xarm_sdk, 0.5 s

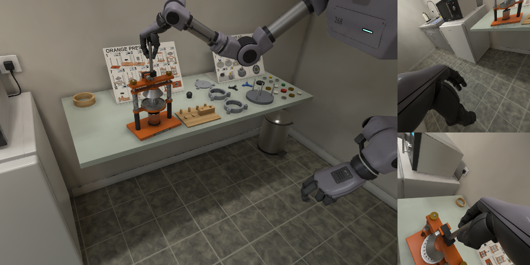R 647 -373 1133, 0 1 -100, 83 -56 -1, 6, tips 14 35 124, 21 57 125, 5 53 125, -12 41 59, -27 38 54. L 200 256 947, -14 -15 -98, -99 10 12, 59, tips 15 -9 124, 24 -84 125, 5 -84 126, -11 -40 66, -27 -37 60. Base. Camera 654 650 1479, -18 -79 -58, -98 18 6
right.set_servo_cartesian([646.8, -372.8, 1133.3, -179.5, -0.5, 56.1])
right.set_gripper_position(49)
right.move_thumb(14.3, 34.8, 123.9)
right.move_index(21.3, 57.2, 125.3)
right.move_middle(5.0, 53.5, 124.8)
right.move_ring(-11.5, 40.6, 58.7)
right.move_little(-27.3, 38.1, 53.8)
left.set_servo_cartesian([200.0, 256.0, 947.5, 172.8, -9.5, -94.7])
left.set_gripper_position(526)
left.move_thumb(15.1, -9.5, 124.3)
left.move_index(23.9, -83.9, 125.4)
left.move_middle(5.0, -83.9, 125.7)
left.move_ring(-11.3, -40.2, 65.9)
left.move_little(-27.0, -37.2, 59.7)
base.move(0.0, 0.0, 0.0)

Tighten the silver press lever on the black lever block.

right.set_servo_cartesian([647.3, -372.8, 1133.2, -180.0, 0.1, -5.0])
right.set_gripper_position(0)
right.move_thumb(16.5, 47.1, 120.0)
right.move_index(20.4, 50.2, 122.7)
right.move_middle(5.0, 49.6, 122.8)
right.move_ring(-11.6, 42.0, 55.9)
right.move_little(-27.3, 39.2, 51.5)
left.set_servo_cartesian([200.2, 255.8, 947.5, 172.8, -9.6, -94.7])
left.move_thumb(15.0, -9.7, 124.3)
left.move_index(24.1, -84.3, 125.4)
left.move_middle(5.0, -83.8, 125.7)
left.move_ring(-11.6, -40.8, 65.2)
left.move_little(-27.1, -37.2, 59.4)
